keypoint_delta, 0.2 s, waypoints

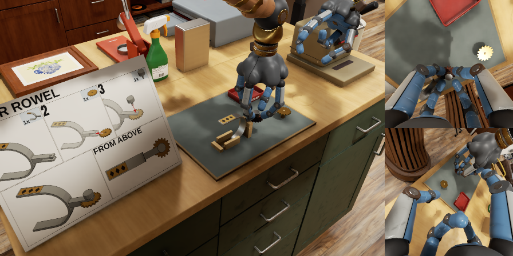R 369 494 989, -55 70 -46, -64 0 77, 65, tips 0 -42 179, 109 0 179, 0 43 179, 26 0 113. L 185 590 831, 0 100 0, 65 0 76, 31, tips 0 25 179, 25 0 179, 0 -25 179, -25 0 179. Camera 1572, 0 62 78, 100 0 0

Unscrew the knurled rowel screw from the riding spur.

R500500500497500503503500496t500499501i500500500m500500500r500500500 L500502499502499505496500499t500500500i500500500m500500500r500500500
